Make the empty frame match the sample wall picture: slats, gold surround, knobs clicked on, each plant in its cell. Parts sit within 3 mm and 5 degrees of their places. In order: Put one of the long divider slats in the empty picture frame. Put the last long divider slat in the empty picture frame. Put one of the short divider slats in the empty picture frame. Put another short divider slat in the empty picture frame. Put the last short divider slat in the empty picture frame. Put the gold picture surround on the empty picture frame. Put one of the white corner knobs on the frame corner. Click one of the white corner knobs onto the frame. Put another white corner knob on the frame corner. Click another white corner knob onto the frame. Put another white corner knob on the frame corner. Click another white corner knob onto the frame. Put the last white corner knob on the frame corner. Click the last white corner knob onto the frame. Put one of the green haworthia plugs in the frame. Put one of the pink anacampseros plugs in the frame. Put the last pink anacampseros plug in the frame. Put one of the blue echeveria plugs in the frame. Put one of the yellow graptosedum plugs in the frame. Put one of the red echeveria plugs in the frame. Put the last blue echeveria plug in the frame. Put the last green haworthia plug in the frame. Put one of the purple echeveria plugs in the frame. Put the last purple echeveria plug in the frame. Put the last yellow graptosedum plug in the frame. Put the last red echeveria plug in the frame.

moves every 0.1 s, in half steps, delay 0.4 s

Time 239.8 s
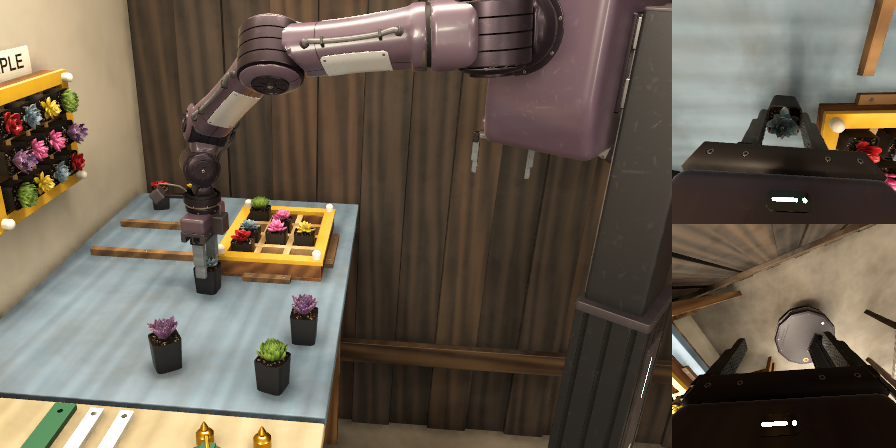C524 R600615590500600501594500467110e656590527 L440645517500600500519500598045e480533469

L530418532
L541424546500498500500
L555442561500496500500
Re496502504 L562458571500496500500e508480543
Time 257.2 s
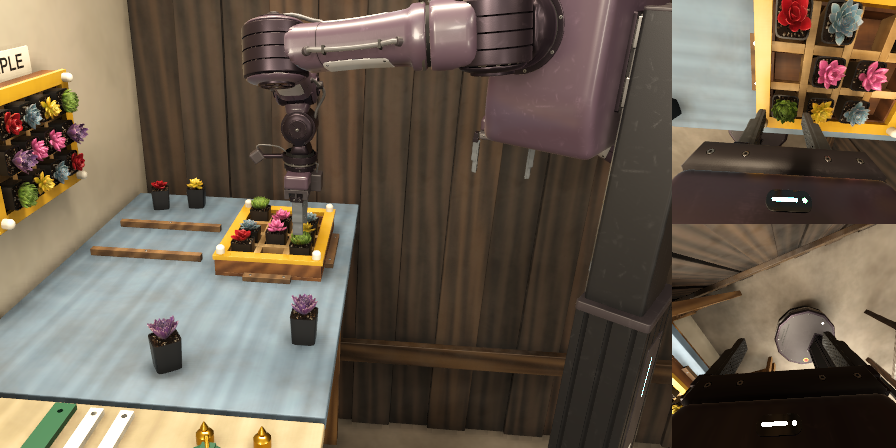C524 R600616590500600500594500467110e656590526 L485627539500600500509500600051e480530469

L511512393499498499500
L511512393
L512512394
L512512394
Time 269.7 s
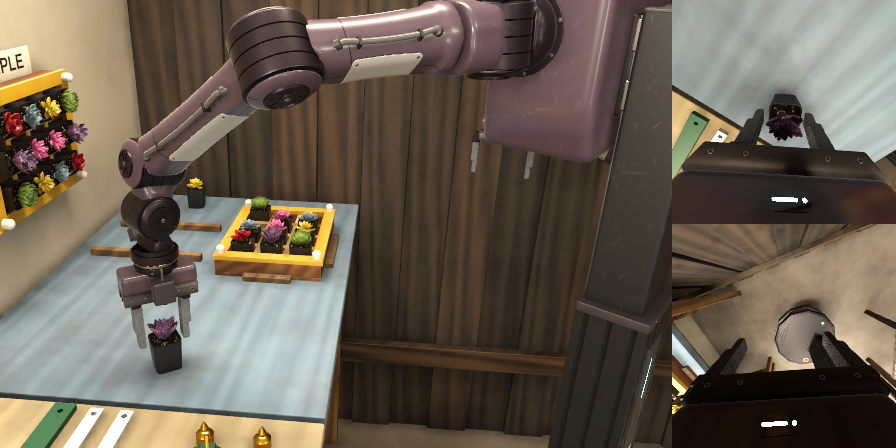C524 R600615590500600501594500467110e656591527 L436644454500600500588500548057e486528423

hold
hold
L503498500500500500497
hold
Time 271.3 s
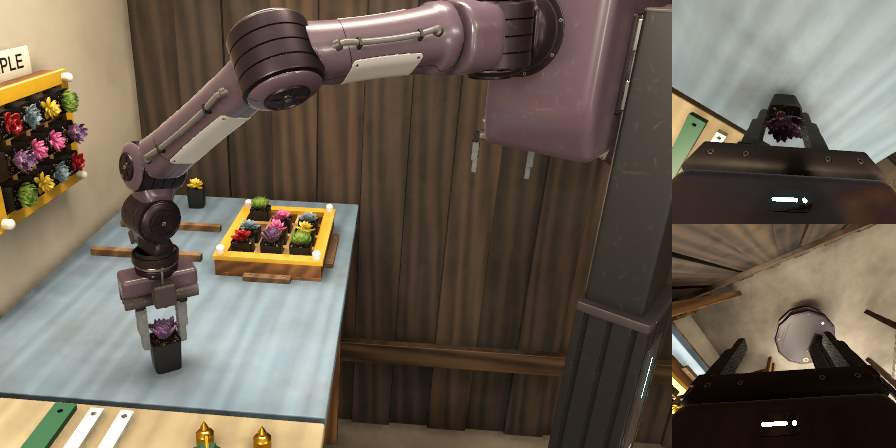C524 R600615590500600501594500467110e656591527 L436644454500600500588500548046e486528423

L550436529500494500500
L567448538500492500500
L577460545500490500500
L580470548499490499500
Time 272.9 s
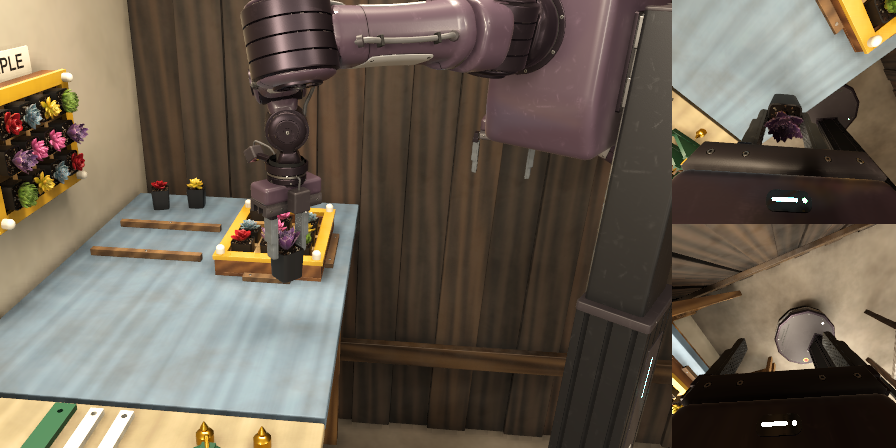C524 R600616590500600500594500467110e656590527 L484617483499600500577500564046e490522415

hold
L501498501500498500500 B502502494
B506507485
B511512474
B515516463
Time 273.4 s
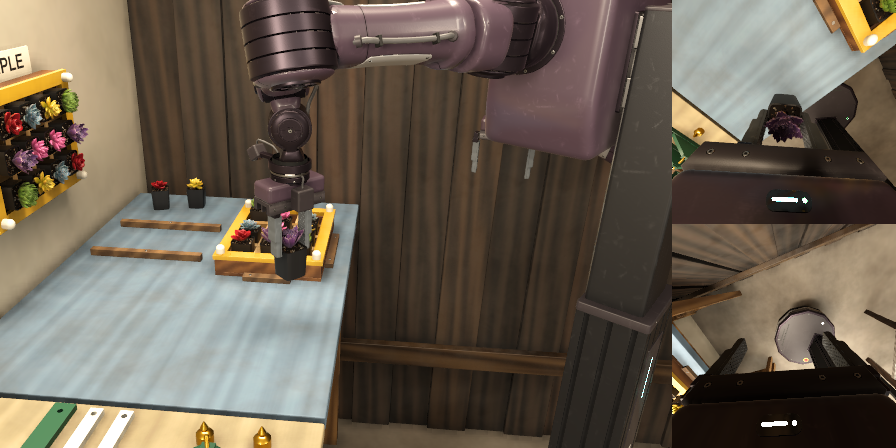C524 R600615590500600501594500467110e656590527 L484617483500600500577500564046e490522415

B519519454
B523523446
B526526438
B529528432
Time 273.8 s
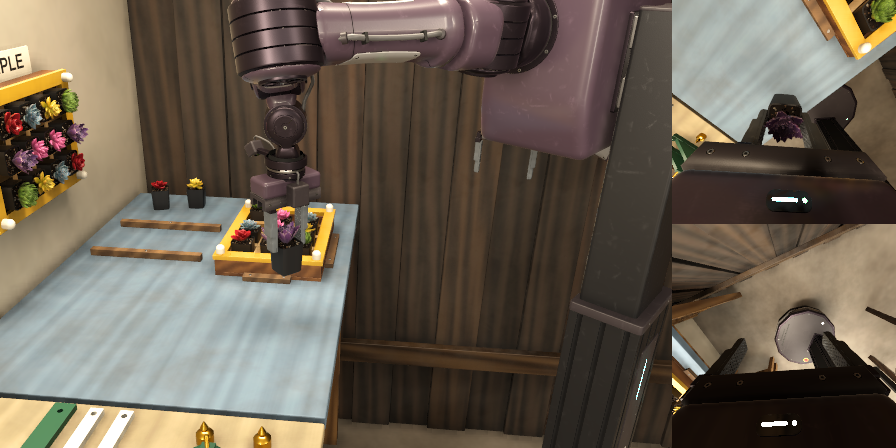C524 R602615589500600501592500460110e653590522 L478616492500600500581500558046e479522423

B531529428
B532530425
B533531423
L504498499 B533531423
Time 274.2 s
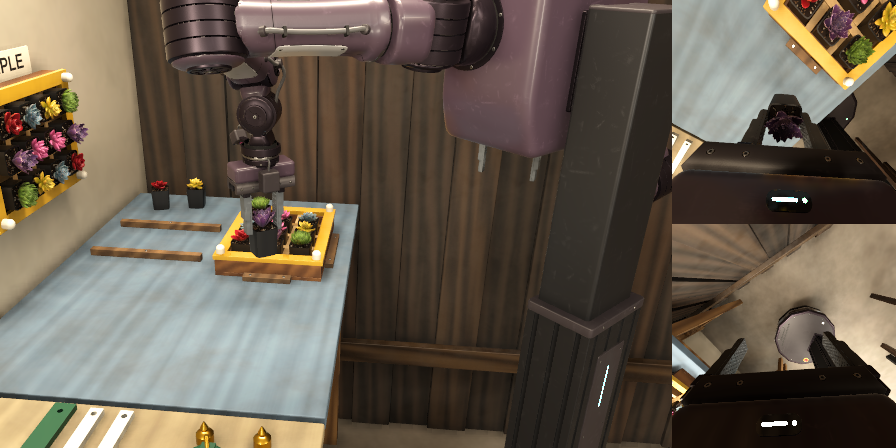C524 R604615587500600501583500444110e642590512 L465617514500600500591500542046e453522447

B532531425
B530530428
B528528433
B526525438
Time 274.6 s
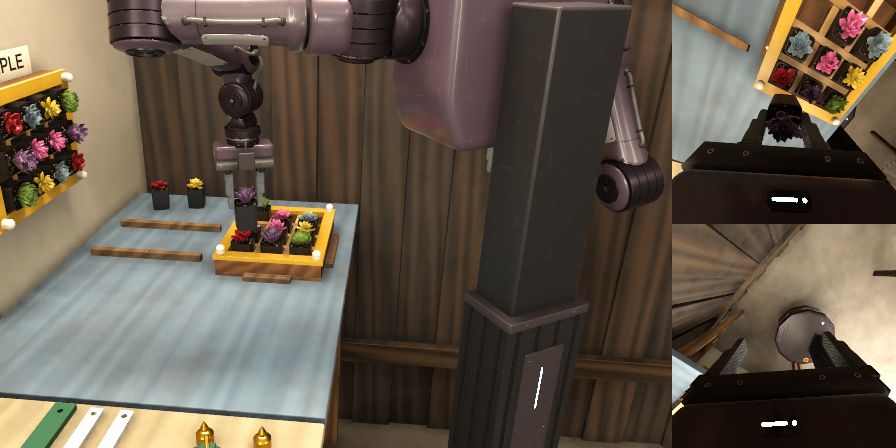C524 R607615584500600500569500428110e627590502 L456617542500600500597500522046e428522483

B523522445
B519519454
B515515464
B511511474
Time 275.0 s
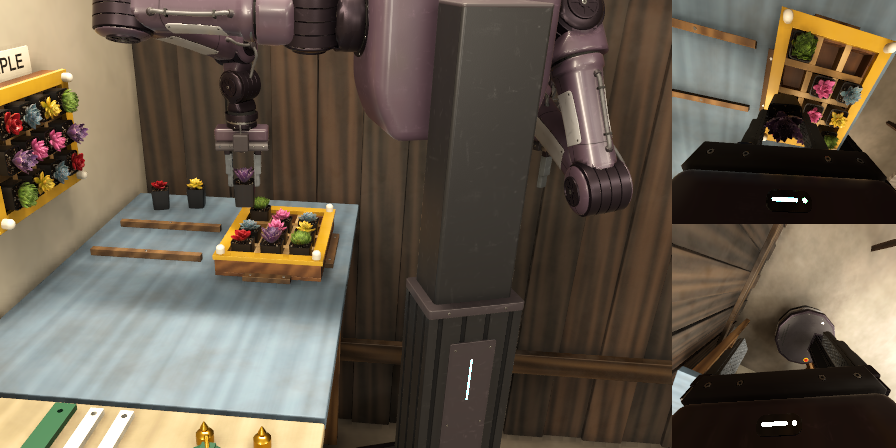C524 R610615580501600500550500413110e612590496 L453617576500600500600500498046e413522520

B506507484
hold
hold
hold
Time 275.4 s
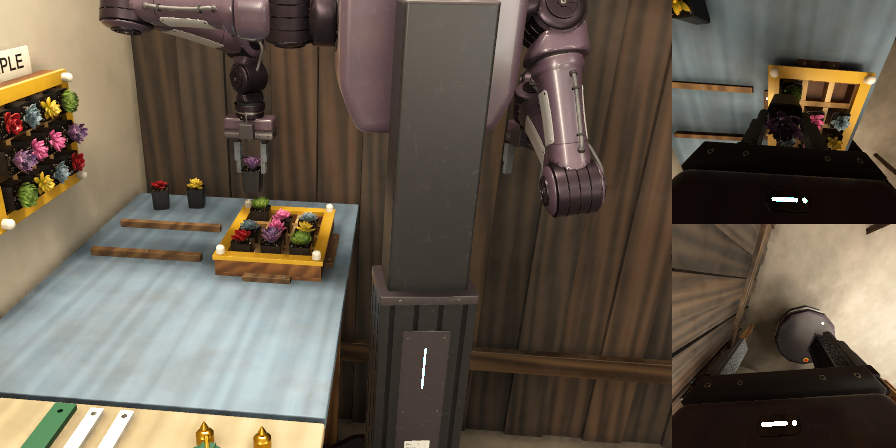C524 R611615578501600500539500408110e603590494 L455617592500600500599500487046e408522541

hold
hold
hold
hold
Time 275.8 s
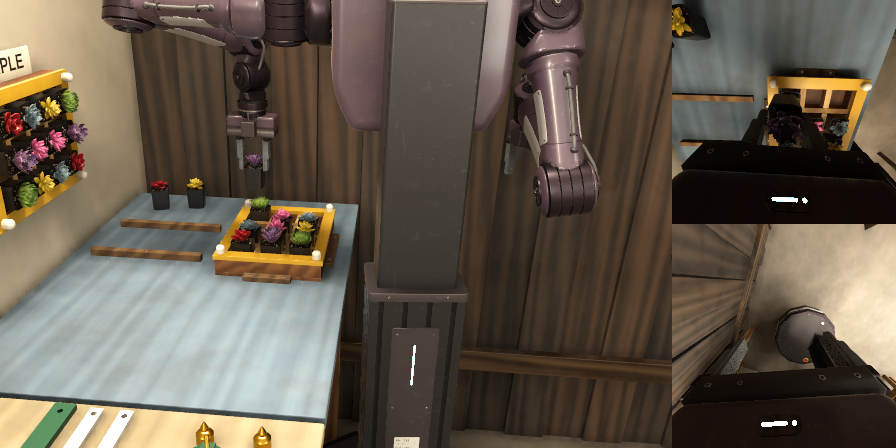C524 R612615577500600500538500408110e602590494 L455617593500600501599500486046e408522543

hold
L504498496
L514496495
L531494492500498500500
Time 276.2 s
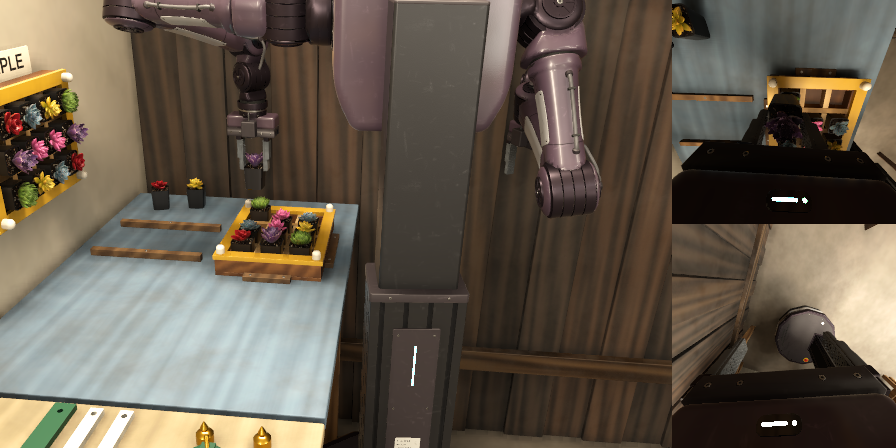C524 R611615578501600500538500408110e602590494 L455617593500600500599500486046e408522543

L560494484500494500500
L584498478500492500500
L575524480500494500500
L553548486500496500500
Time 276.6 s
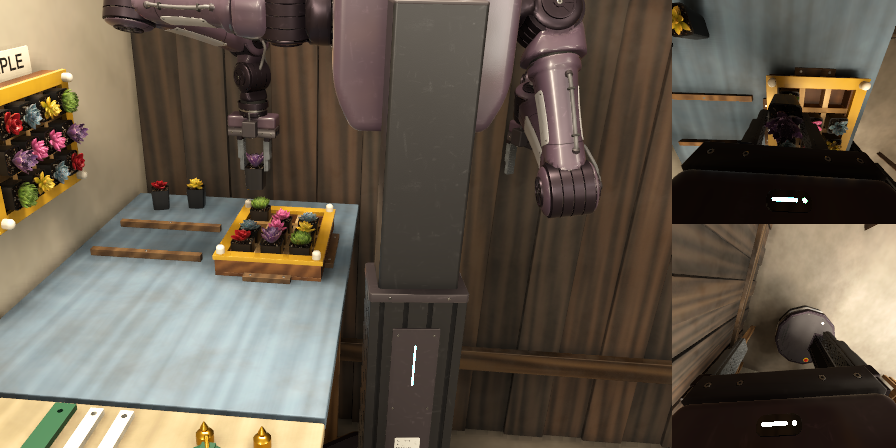C524 R611615578501600500538500408110e602590494 L458616593500600500599500486046e409522545

L524548491
L504534496
L499516496
hold
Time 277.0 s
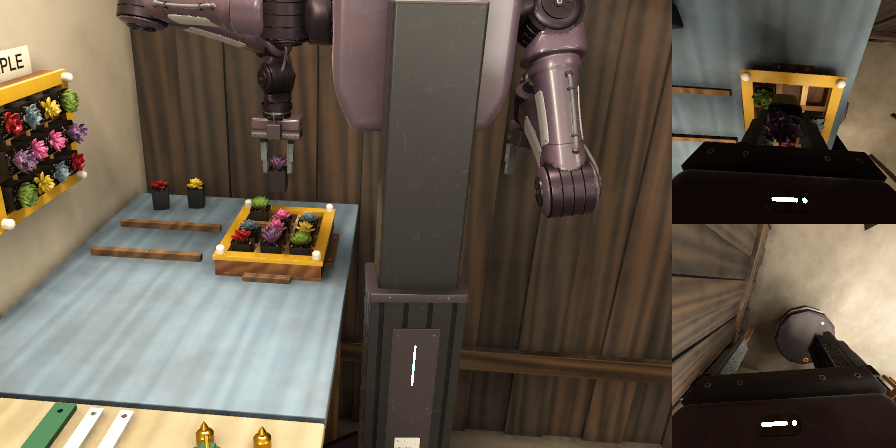C524 R612616578500600500538500408110e602590494 L473622589500600500600500491046e413524557

L501498499
hold
hold
hold
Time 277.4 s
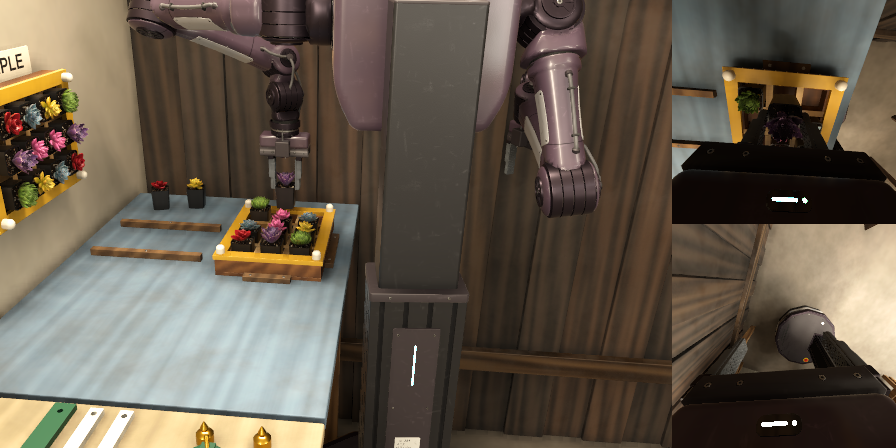C524 R611615578501600500538500408110e602590494 L474627588500600500600500491046e414526558

hold
hold
hold
hold
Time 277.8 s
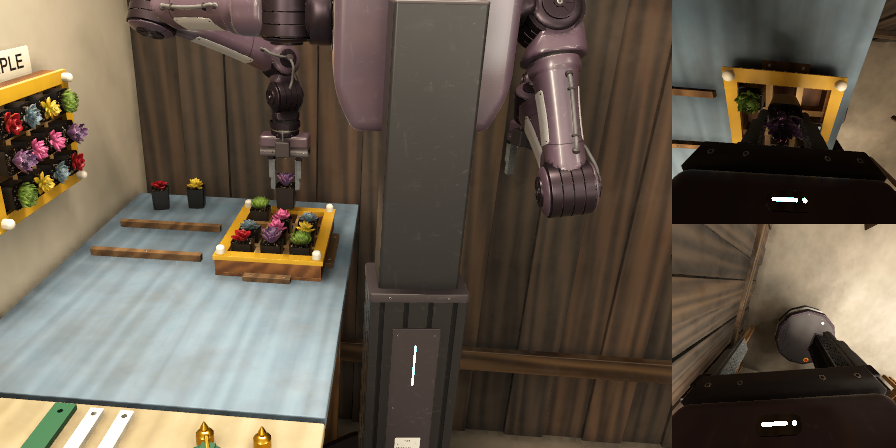C524 R611615578500600500538500408110e602590494 L474627589500600500600500491046e414526559

hold
L501500499
L501506499
L501516499e504498510
L500526500
L501534501
L501540499
L500544497
